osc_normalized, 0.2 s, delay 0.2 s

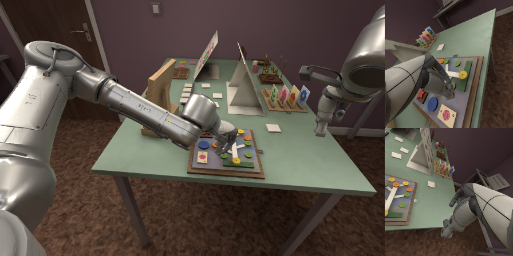R 603 -118 244, 0 0 -100, 98 -18 0, 24, tips 15 23 122, 17 79 124, 6 47 80, -11 43 71. L 603 110 70, 0 0 -100, -88 47 0, 0, tips 18 -43 123, 20 -58 124, 7 -47 70, -10 -45 63. Base. Head 23 37. Camera 135 33 527, 73 31 -61, 39 -92 0

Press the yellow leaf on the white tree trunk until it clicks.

[0.000, 0.000, 0.000, 0.000, 0.000, 0.000, 0.53, 0.000, 0.000, 0.000, 0.000, 0.000, 0.000, 0.000, 0.000, 0.000, 0.000, 0.000, 0.000, 0.003, 0.277, 0.080, 0.000, 0.000, 0.000, 0.27, 0.000, 0.000, 0.000, 0.000, 0.000, 0.000, 0.000, 0.001, 0.009, 0.000, -0.001, 0.018, 0.000, 0.000, 0.000, 0.000, 0.000]
